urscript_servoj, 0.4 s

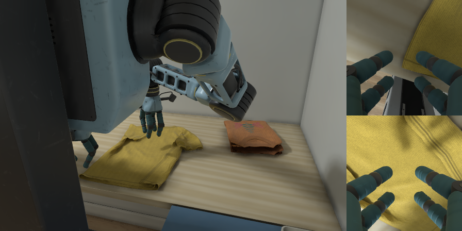R joints 45 19 -66 100 -129 101 28, 400 -29 83, -3 1 -100, -77 -64 1, 26, tips 19 -21 131, 19 21 131, -19 21 131, -19 -21 131. L joints 56 50 -105 141 -136 86 28, 210 134 53, -1 3 -100, 35 -94 -4, 26, tips 18 21 131, 19 -21 131, -19 -21 131, -19 21 131. Torso joints 756. Base. Camera -339 -333 465, 89 27 -38, 28 -96 -2
servoj([0.7903, 0.3389, -1.1529, 1.7473, -2.2540, 1.7580, 0.4861]) # right
rq_move(196) # right
set_thumb([0.019, -0.021, 0.131]) # right
set_index([0.019, 0.021, 0.131]) # right
set_middle([-0.019, 0.021, 0.131]) # right
set_ring([-0.019, -0.021, 0.131]) # right
servoj([0.9707, 0.8643, -1.8312, 2.4671, -2.3665, 1.4977, 0.4863]) # left
rq_move(196) # left
set_thumb([0.018, 0.021, 0.131]) # left
set_index([0.019, -0.021, 0.131]) # left
set_middle([-0.019, -0.021, 0.131]) # left
set_ring([-0.019, 0.021, 0.131]) # left
set_torso([0.756])
set_base([0.000, 0.000, 0.0000])

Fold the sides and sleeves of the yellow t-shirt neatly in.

servoj([0.9193, 0.1591, -1.2050, 1.4263, -2.2350, 1.6721, 0.1809]) # right
set_ring([-0.019, -0.021, 0.132]) # right
servoj([1.0163, 0.8415, -1.8664, 2.4515, -2.3611, 1.4663, 0.3520]) # left
set_middle([-0.019, -0.022, 0.131]) # left
set_base([0.000, 0.000, -0.0001])
